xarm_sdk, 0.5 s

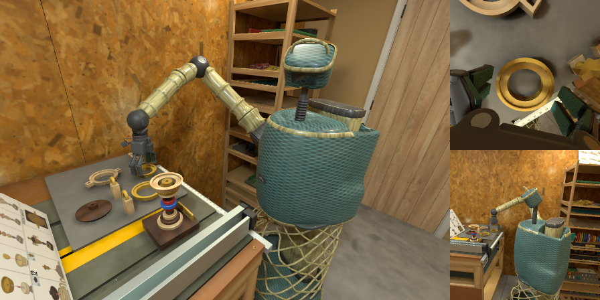R 694 -230 917, 0 0 -100, -51 -86 0, 112. Base. Camera 658 668 1401, -34 -84 -41, -93 36 4
arm.set_servo_cartesian([693.6, -230.0, 917.1, 180.0, 0.0, -31.0])
arm.set_gripper_position(850)
base.move(0.0, 0.0, 0.0)

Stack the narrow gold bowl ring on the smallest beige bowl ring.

arm.set_servo_cartesian([693.4, -229.3, 907.1, 180.0, -0.1, -30.8])
